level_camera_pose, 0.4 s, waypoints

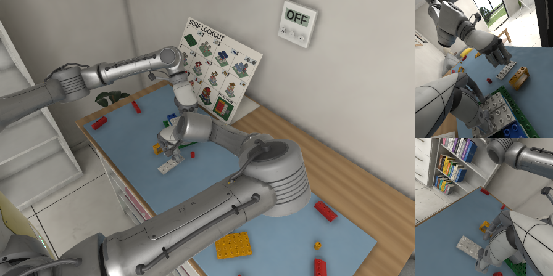R -122 726 602, 0 100 0, -68 0 73, 10, tips 17 32 122, 18 70 124, 7 47 80, -11 43 71. L -78 714 757, 3 100 -1, -47 3 88, 11, tips 17 -32 122, 18 -70 123, 7 -48 71, -11 -46 62. Base. Camera 1585, 0 73 69, 100 0 0
R469682400500600500432500573010t500500500i500500500m500500500r500500500 L481679439503600499453503588011t500500500i500500500m500500500r500500500 B500500500

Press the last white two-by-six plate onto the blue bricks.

R469682400500600500432500573011i500499500 L481676439503600499453503588005t500495499i500504499m500500509r501502509
